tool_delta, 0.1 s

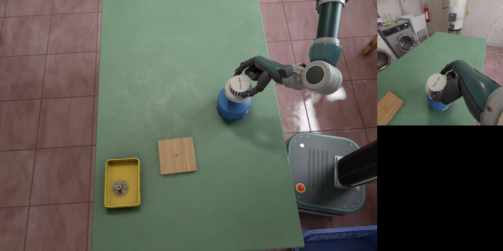R 149 759 408, -60 77 -19, -28 1 96, 32, tips 16 15 124, 16 78 125, 6 45 62, -10 43 56, -22 42 51. Base. Camera 915, 0 94 35, 100 0 0

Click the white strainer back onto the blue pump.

R497499501500499500485t498520496i501479496m500500500r500499500l500500500 B500500500
